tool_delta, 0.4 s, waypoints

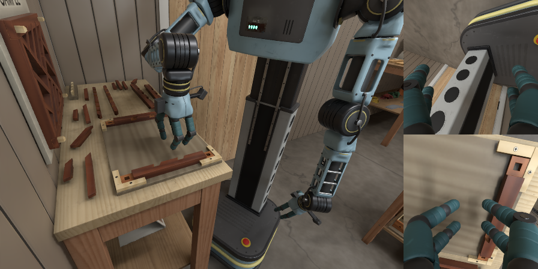R -55 289 446, -5 100 7, 63 9 -77, 30, tips 19 -23 131, 19 24 131, -19 24 131, -19 -24 131. L 440 702 587, 5 80 60, -80 39 -45, 112, tips 19 66 131, 19 -66 131, -19 -66 131, -19 66 131. Base. Camera 1220, 3 52 85, 100 -6 0

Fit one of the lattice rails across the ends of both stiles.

R541343510497500443499i500501500m500500500r500500500 L499500500500500500500t500500500r500500500 B500500500
